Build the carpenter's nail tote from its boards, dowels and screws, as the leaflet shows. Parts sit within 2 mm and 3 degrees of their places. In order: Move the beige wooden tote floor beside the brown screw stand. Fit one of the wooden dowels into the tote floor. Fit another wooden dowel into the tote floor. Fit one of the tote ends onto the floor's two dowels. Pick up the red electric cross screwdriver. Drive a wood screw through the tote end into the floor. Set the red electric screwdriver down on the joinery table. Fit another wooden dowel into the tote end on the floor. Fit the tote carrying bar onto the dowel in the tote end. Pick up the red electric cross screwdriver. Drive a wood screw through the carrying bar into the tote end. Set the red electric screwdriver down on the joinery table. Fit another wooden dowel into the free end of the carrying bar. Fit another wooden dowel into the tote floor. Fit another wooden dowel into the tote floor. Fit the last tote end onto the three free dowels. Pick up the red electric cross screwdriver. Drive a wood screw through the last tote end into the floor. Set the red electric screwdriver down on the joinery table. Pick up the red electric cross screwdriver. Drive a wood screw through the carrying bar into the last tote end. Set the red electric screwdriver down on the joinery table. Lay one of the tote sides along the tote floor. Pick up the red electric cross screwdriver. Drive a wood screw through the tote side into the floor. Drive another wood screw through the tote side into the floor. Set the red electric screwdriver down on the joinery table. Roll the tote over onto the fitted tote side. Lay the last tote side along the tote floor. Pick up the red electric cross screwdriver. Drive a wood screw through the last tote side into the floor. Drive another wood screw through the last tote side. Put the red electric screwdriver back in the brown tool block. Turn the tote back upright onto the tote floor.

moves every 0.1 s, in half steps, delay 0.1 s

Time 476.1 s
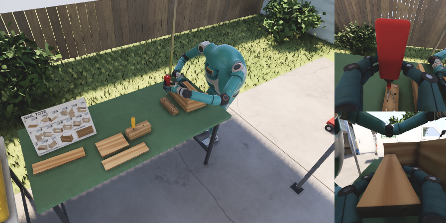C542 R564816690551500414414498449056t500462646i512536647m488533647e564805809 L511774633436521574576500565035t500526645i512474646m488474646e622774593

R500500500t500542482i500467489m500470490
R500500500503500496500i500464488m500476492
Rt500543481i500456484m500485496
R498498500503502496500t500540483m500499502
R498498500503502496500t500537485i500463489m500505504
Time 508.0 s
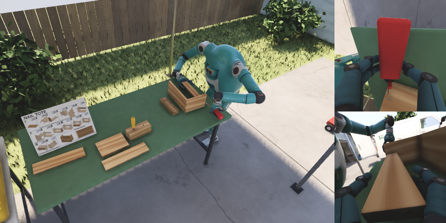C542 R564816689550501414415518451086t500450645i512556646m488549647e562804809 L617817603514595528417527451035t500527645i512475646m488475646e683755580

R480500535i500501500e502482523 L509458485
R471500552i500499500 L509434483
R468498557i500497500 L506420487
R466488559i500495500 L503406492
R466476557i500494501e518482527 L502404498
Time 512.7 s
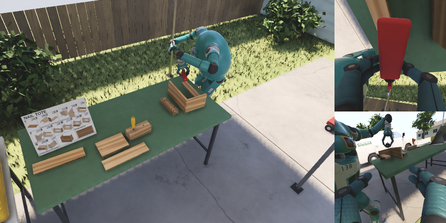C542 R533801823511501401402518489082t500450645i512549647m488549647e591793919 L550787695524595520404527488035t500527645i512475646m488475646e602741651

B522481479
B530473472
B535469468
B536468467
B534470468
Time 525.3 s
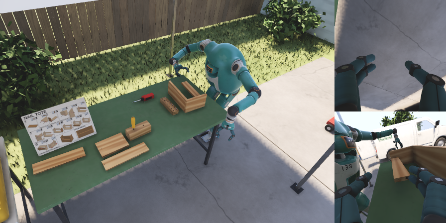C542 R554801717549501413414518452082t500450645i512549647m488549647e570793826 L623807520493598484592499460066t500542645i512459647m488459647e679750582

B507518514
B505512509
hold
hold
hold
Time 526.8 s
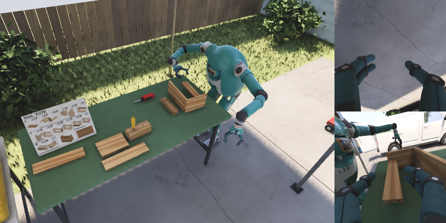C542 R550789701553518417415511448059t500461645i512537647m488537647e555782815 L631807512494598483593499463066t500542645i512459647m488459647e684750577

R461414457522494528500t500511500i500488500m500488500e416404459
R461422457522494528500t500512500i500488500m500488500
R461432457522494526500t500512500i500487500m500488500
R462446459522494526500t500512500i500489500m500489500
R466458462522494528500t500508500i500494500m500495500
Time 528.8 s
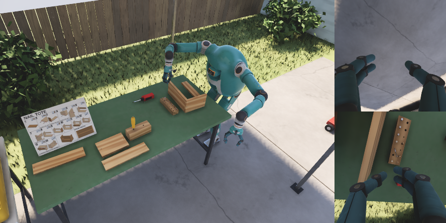C542 R511788657494598482438482423014t500484645i512515646m488515647e522747740 L631807512494598483593499463066t500542645i512459647m488459647e684750577

R466594460522494528500
R468592462520494526500
R472586465518494525500
R478570472515496521500
R485548481510498514500
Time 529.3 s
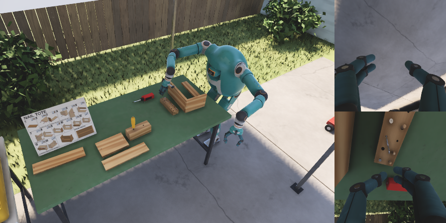C542 R503811647472596499446483417014t500484645i512515646m488515647e528754723 L631807512494598483593499463066t500542645i512459647m488459647e684750577

R491522490505498507500
R498508498
hold
hold
R504510501498502500500
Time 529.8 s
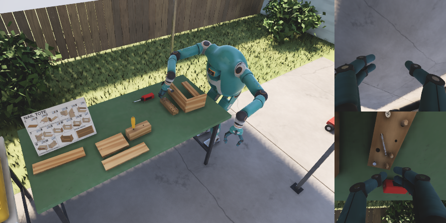C542 R502814646469595500447483417014t500484645i512515646m488515647e529756720 L631807512494598483593499463066t500542645i512459647m488459647e684750577

R508520501
R506522503498502502500
R504518501
R502518502
R500516500
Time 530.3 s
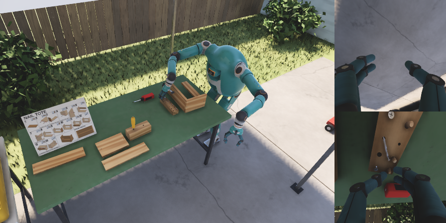C542 R503818647469595499446482418013t500485645i512515646m488515647e529758721 L631807512494598483593499463066t500542645i512459647m488459647e684750577

R500514500
Rt500498501
hold
Rt500497502
Rt500501502i500496500m500496500
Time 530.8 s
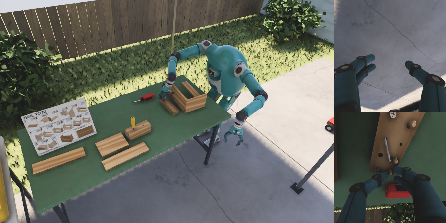C542 R503819647469595500446482418012t500486644i512515646m488515647e529759721 L631807512494598483593499463066t500542645i512459647m488459647e684750577

Rt500502501m500495500
R498512498t500503501i500495500m500495500
Rt500503501i500495500m500495500
Rt500503501i500495500m500495500
Rt500503501i500495500m500495500
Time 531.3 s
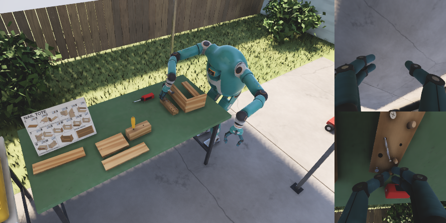C542 R503819647469595500446482418002t500491645i512510647m488508647e529759721 L631807512494598483593499463066t500542645i512459647m488459647e684750577

Rt500500499i500498499m500499499
Rt500502498i500497498m500498498
hold
Rt500504499i500495499m500497499
hold
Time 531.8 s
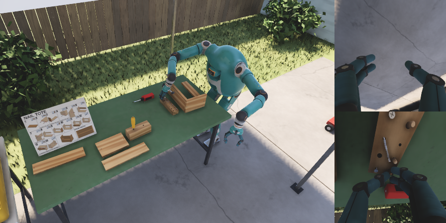C542 R503819647469595499446481418000t500491644i512509646m488505645e529759721 L631807512494598483593499463066t500542645i512459647m488459647e684750577

hold
hold
R500504500
R500496500
R500490500
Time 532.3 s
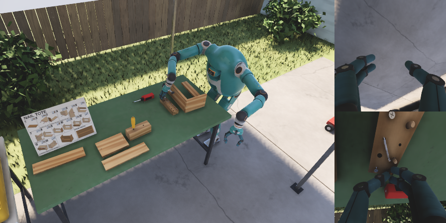C542 R503819647469595499446482418000t500492645i512509647m488503645e529759722 L631807512494598483593499463066t500542645i512459647m488459647e684750577

R500484500i500496498m500501500
R500482500t500502500i500497499m500501501
R500482500
R500480500
R500478500t500502499e498482502
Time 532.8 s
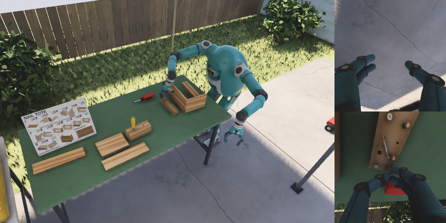C542 R503814647469595499446482418000t500491645i512510647m488504646e528756722 L631807512494598483593499463066t500542645i512459647m488459647e684750577

R500474500t500503499i500495499m500499500e498480500
R500474500e500484500
R500484500
hold
hold
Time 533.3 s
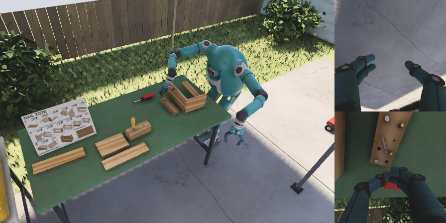C542 R503809647469595499446482418000t500492645i512509648m488504646e528753722 L631807512494598483593499463066t500542645i512459647m488459647e684750577

hold
L493500517508496501500t500496500i500504500m500504500
L486502536516492503500t500495500i500505500m500505500
L478504555522488504500t500495500i500505500m500505500
L474506567528486505500t500495500i500505500m500505500
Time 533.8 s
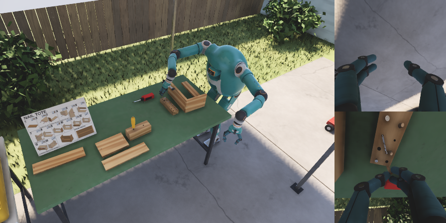C542 R503809647469595499446482418000t500492645i512509648m488504646e528753722 L628807519493599493595504468058t500538645i512463647m488463647e684750577

L471506572532484505500t500490499i500508499m500507499
L471506572532482503500t500498500i500503500m500503500
L473508575532484503500t500490498i500508499m500508499
L473508575534484506500t500503500i500498500m500499500
L473506573534484506500i500498500
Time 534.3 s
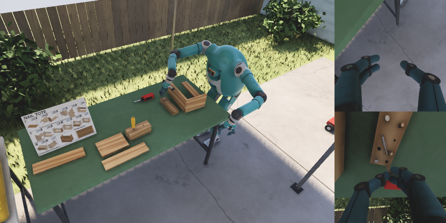C542 R503809647469595499446482418000t500492645i512509648m488504646e528753722 L620809540487597520598516486041t500529644i512471646m488471646e684754577

L471506572532484505500t500505501
L471508574532484505500e506510501
L473508575532484505500
L473506573532482505500
L473508573532482505500
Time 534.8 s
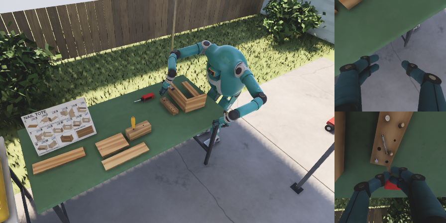C542 R503809647469595499446482418000t500492645i512509648m488504646e528753722 L612810560477587544597522507050t500534645i512467646m488467646e686757578

L471508572532484505500
L473508575532484505500
L473508575534484506500
L473508575534484506500
L471508572532484505500
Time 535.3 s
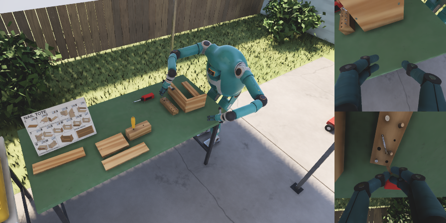C542 R503809647469595499446482418000t500492645i512509648m488504646e528753722 L604812581465569563593521529050t500534645i512467646m488467646e690764580

L473508575532484505500e517524509
L473508575532482505500
L473508575532482505500
L473508575532484505500
L473508575532484505500
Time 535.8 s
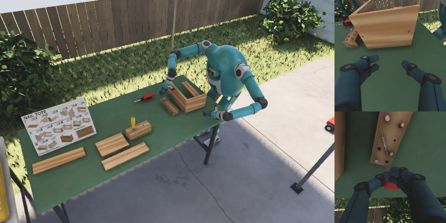C542 R503809647469595499446482418000t500492645i512509648m488504646e528753722 L596814601451547574586514548050t500534645i512467646m488467646e694773583

L473508575532484505500
L473508573530484505500e511544520
L478508559524486504500
L485506542518490503500
L492502521
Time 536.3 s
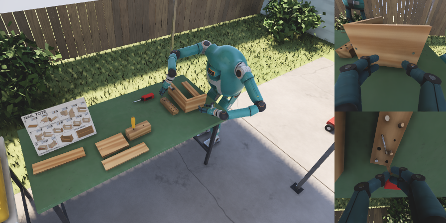C542 R503809647469595499446482418000t500492645i512509648m488504646e528753722 L589816618440527575579504561050t500534645i512467646m488467646e696784588

L499500506
hold
hold
L490502509500502500500
L481502517
L479500519500504500500
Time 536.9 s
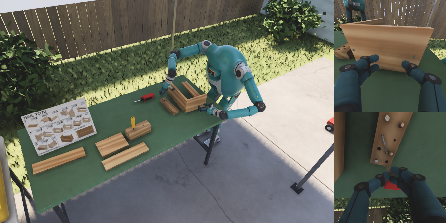C542 R503809647469595499446482418000t500492645i512509648m488504646e528753722 L588816620440526576579504561050t500534645i512467646m488467646e694786588

L481500517
L488500510
hold
hold
Rt500502499i500495497
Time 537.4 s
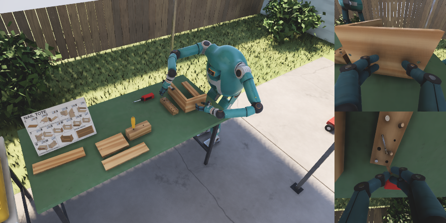C542 R503809647469595499446482418000t500492645i512509648m488504646e528753722 L585816623441526577580504560050t500534645i512467646m488467646e692787588

R500496502498500498500
R505482509495502495500
R511464520491504492500
R517440533484504487500
R523422543479506480500
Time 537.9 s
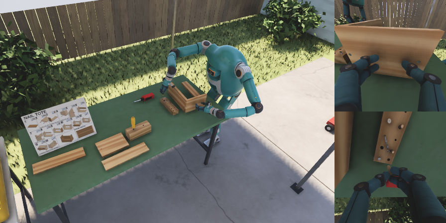C542 R505801651474596493444479420000t500491645i512509647m488504646e525751729 L585816623441526577580504560050t500534645i512467646m488467646e692787588

R526414549477508478500
R526412551475508478500e484470582
R526408551475508478500
R528410551475508478500t500504498
R529424554477508478500m500499499
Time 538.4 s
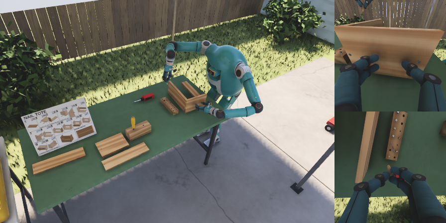C542 R513777664493596472434475430000t500491645i512509647m488504646e521744752 L585816623441526577580504560050t500534645i512467646m488467646e692787588

R529438554477508478500t500505498i500495498
R528458551477508478500
R526476549475508478500
R526490549473510477500
R526496551474510475500t500503499
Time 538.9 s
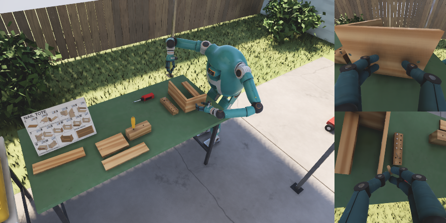C542 R521767678508587451423475441000t500492645i512509647m488503645e523745775 L585816623441526577580504560050t500534645i512467646m488467646e692787588

R527502553474508475500
R528510551472508475500t500502499i500496499e545500603
R526518549472508475500t500503499i500495499
R526524547473508477500t500504498i500495498
R525534545479506480500t500503499m500501500e559470581
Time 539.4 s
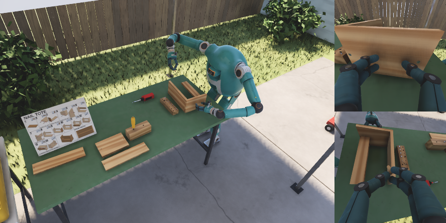C542 R528770691521568430414480454000t500492645i512509647m488503645e536745802 L585816623441526577580504560050t500534645i512467646m488467646e692787588

R523542543482506485500i500496498
R522546540484506487500
R521552534486504487500
R517556529486504487500
R515558529486504485500e521514522
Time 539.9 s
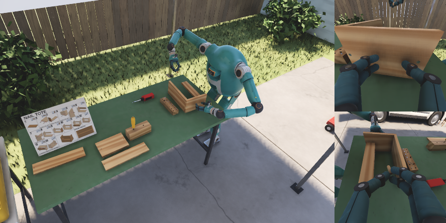C542 R534782700526554420409485461000t500492645i512509647m488504645e548735814 L585816623441526577580504560050t500534645i512467646m488467646e692787588

R519568534484504485500e525570535
R524580541483506483500e540626549
R526590547481508482500e564658552
R528594547479508480500e578652540
R527594543479506480500e583636524
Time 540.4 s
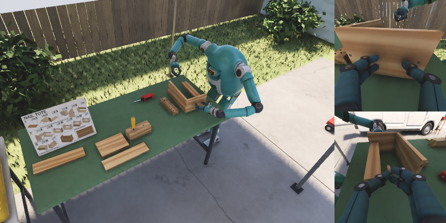C542 R540803711528535410405494468000t500492645i512509647m488504645e562766826 L585816623441526577580504560050t500534645i512467646m488467646e692787588

R524578537481506482500e582614510
R521562520488504488500e557578500
R516546499
R510526490
L500500500
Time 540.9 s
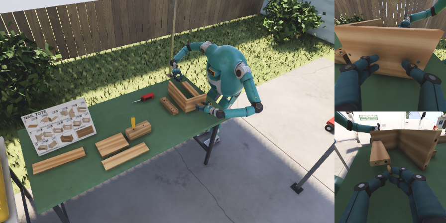C542 R544817715528523407404499472000t500492645i512509647m488504645e574785826 L585816623441526577580504560050t500534645i512467646m488467646e692787588

hold
R500500500
hold
R503498494
R508494489
R511492484498500500500
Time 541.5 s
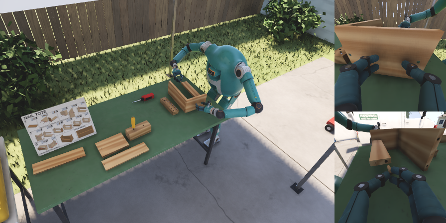C542 R545817713528524407404500472000t500492645i512509647m488504645e573785826 L585816623441526577580504560050t500534645i512467646m488467646e692787588

R511492484498502500500
R508494487
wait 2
R500500500
R502500498500498500500
R503502494
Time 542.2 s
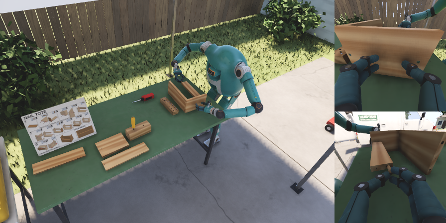C542 R547816711527523406404500472000t500492645i512509647m488504645e573785825 L585816623441526577580504560050t500534645i512467646m488467646e692787588

R503502494500498500500
R503502494
R503502494
R503502494
hold
